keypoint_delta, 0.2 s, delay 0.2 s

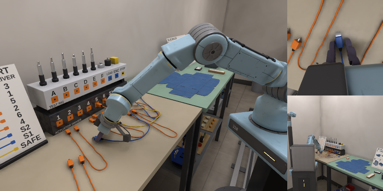R -172 447 583, -50 87 6, 14 1 99, 24. Base. Camera 1325, 0 41 91, 100 -1 0

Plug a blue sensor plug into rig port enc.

R500500500503500524497500476 B500500500
